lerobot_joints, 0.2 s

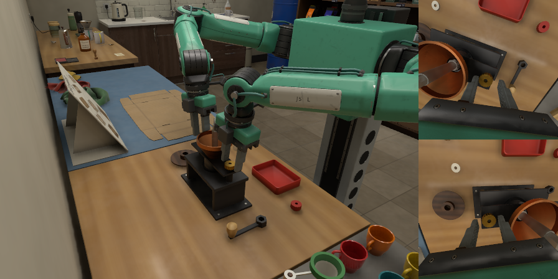R joints 104 29 -105 97 -76 72 61, 595 -69 159, 1 15 -99, -8 99 15, 40. L joints 99 32 -100 95 101 -78 -114, 610 102 157, -1 -14 -99, -8 99 -14, 40. Torso joints 627. Base. Camera 1009 592 568, -49 -73 -48, -83 55 1
{"right_j1.pos": 103.6, "right_j2.pos": 28.7, "right_j3.pos": -105.1, "right_j4.pos": 97.0, "right_j5.pos": -76.1, "right_j6.pos": 72.3, "right_j7.pos": 60.8, "right_grip.pos": 36, "left_j1.pos": 99.3, "left_j2.pos": 32.1, "left_j3.pos": -99.9, "left_j4.pos": 95.1, "left_j5.pos": 101.3, "left_j6.pos": -77.6, "left_j7.pos": -114.3, "left_grip.pos": 36, "t1.pos": 626.8, "forward.pos": 0.0, "left.pos": 0.0, "turn_left.pos": 0.0}

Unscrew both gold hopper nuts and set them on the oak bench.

{"right_j1.pos": 104.3, "right_j2.pos": 27.7, "right_j3.pos": -107.4, "right_j4.pos": 96.7, "right_j5.pos": -75.3, "right_j6.pos": 70.8, "right_j7.pos": 87.5, "right_grip.pos": 36, "left_j1.pos": 97.3, "left_j2.pos": 31.8, "left_j3.pos": -98.5, "left_j4.pos": 94.8, "left_j5.pos": 99.7, "left_j6.pos": -78.3, "left_j7.pos": -141.1, "left_grip.pos": 36, "t1.pos": 630.4, "forward.pos": -0.1, "left.pos": -0.2, "turn_left.pos": 0.0}
